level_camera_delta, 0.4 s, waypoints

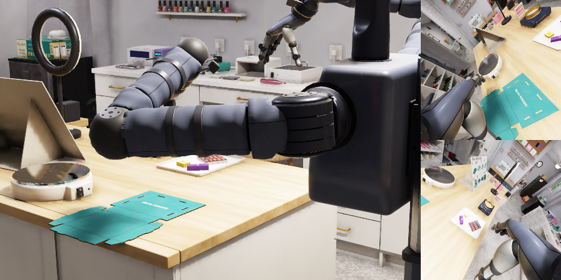R 187 224 1879, 0 100 0, -80 0 60, 96, tips 15 -12 123, 21 106 124, 4 106 125, -13 107 122, -28 104 102. L -127 352 1522, -5 100 -7, 80 0 -60, 96, tips 15 36 106, 21 -130 107, 4 -130 108, -13 -131 104, -31 -125 84. Base. Camera 538, 0 23 97, 100 2 0

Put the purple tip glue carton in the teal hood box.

R499500500 L444620508483500515500t500500500i500500500m500500500r500500500l499499500 B500500500
